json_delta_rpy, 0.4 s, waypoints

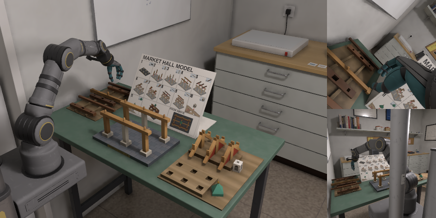R 620 183 157, 2 1 -100, 100 3 2, 29, tips 13 19 105, 17 60 106, 3 60 105. Base. Camera -425 -939 803, 69 54 -48, 61 -79 0

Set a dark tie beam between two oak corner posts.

{"arm": {"position": {"x": 2.1, "y": 0.4, "z": -1.5}, "rotation": {"roll": 0.0, "pitch": 0.1, "yaw": 0.0}, "thumb": {"thumb_x": 0.2, "thumb_y": -0.3, "thumb_z": 0.0}, "index": {"index_x": 0.0, "index_y": 0.1, "index_z": 0.0}, "middle": {"middle_x": 0.0, "middle_y": 0.1, "middle_z": 0.0}}, "base": {"forward": 70.2, "left": 10.0, "turn_left": 0.1}}
